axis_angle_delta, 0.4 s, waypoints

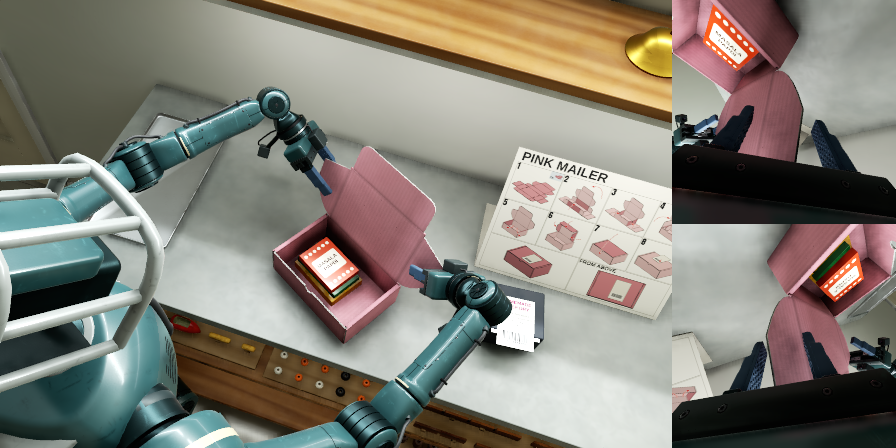R 638 -146 156, 20 70 -69, -81 51 29, 47. L 639 151 157, 22 -68 -70, 81 53 -26, 74. Base. Camera 70 -401 1186, 41 37 -84, 75 -66 7

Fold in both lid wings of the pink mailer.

right position: -0.5 0.4 0.3; rotation: -0.46 -0.75 0.49 0.5; gripper: 0.0
left position: -0.7 -0.2 0.4; gripper: 1.6
